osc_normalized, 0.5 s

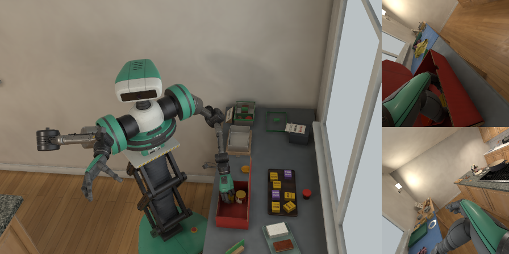R 494 -401 627, 95 3 -31, 5 -100 4, 96, tips 15 -12 123, 21 106 124, 4 106 125, -13 107 122, -28 104 102. L 409 205 27, 20 20 -96, -71 70 0, 36, tips 15 -22 124, 24 -72 125, 6 -72 125, -10 -43 56, -22 -42 51. Base. Camera 1446 -565 1607, -67 38 -64, 56 82 -10

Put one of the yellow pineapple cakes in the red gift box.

[0.000, 0.000, 0.000, 0.000, 0.000, 0.000, -1.00, 0.000, 0.000, 0.000, 0.000, 0.000, 0.000, 0.000, 0.000, 0.000, 0.000, 0.000, 0.000, 0.000, 0.000, 0.000, 0.000, -0.003, 0.000, 0.000, 0.000, 0.000, 0.02, 0.000, 0.064, 0.001, 0.002, -0.050, 0.001, 0.001, -0.049, 0.002, 0.001, 0.008, 0.007, -0.002, 0.006, 0.006, 0.000, 0.000, 0.000]
